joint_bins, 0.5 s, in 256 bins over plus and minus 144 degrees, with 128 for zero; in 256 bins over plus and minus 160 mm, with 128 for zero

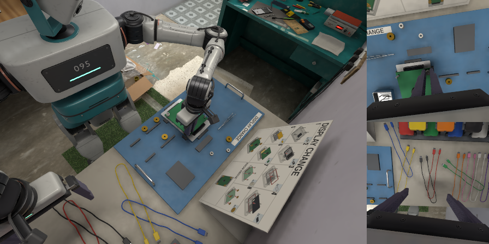R joints 110 46 -87 95 106 -106 51, 460 -241 1059, 0 0 -100, 0 -100 0, 128. L joints 85 50 -79 110 90 -99 66, 431 220 921, 0 0 -100, 12 -99 0, 13. Torso joints 326. Base. Camera 661 -81 1598, -35 39 -85, 65 76 8

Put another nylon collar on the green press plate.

128 128 128 128 128 128 128 255 127 128 128 128 127 129 128 15 128 128 128 128
